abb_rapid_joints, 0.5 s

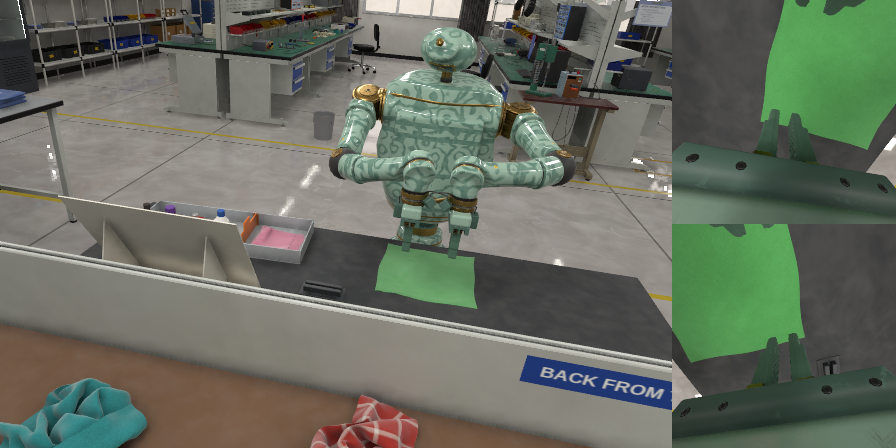R joints 74 7 -58 76 104 -135 15, 557 -37 929, 8 -1 -100, 100 1 8, 14. L joints 90 19 -84 81 113 -109 7, 557 82 931, 7 0 -100, -100 -2 -7, 14. Torso joints 299. Base. Camera 1676 -25 1531, -88 -16 -45, -21 97 7
T_ROB_R: MoveAbsJ [73.9,6.8,-58.0,75.5,103.6,-135.2,14.8], vmax, fine, tool0;
T_ROB_R: g_MoveTo 14.0;
T_ROB_L: MoveAbsJ [89.8,19.5,-83.5,80.8,112.7,-109.4,6.8], vmax, fine, tool0;
T_ROB_L: g_MoveTo 13.7;
Set_torso [299.1];
Set_base [0.0,0.0,0.0];

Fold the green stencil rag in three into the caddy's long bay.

T_ROB_R: MoveAbsJ [73.8,6.9,-57.9,75.7,103.6,-135.2,14.8], vmax, fine, tool0;
T_ROB_L: MoveAbsJ [89.8,19.4,-83.6,80.8,112.7,-109.4,6.9], vmax, fine, tool0;
Set_base [6.9,41.3,-0.3];
